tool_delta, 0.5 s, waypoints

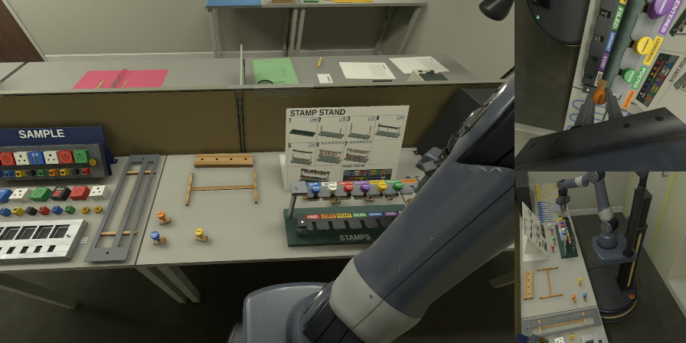R 456 516 359, 0 100 1, -60 0 80, 22. Head -3 50. Camera 717, 0 77 64, 100 0 0

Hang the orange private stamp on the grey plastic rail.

R480530508500500500478 E499500
